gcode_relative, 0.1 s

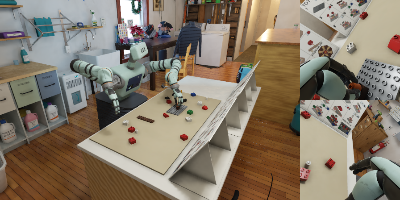R 447 -532 969, 0 0 -100, 86 -51 0, 81, tips 13 -10 103, 20 89 104, 6 90 105. L 624 -86 855, 1 -3 -100, -93 38 -2, 8, tips 12 -28 104, 19 -48 105, 4 -48 105. Base. Camera 1164 -1216 1459, -52 75 -41, 83 56 -2

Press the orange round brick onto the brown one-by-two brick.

T2 G91 G1 X0.0 Y0.0 Z0.0 A0.0 B0.0 C0.0 S0.0
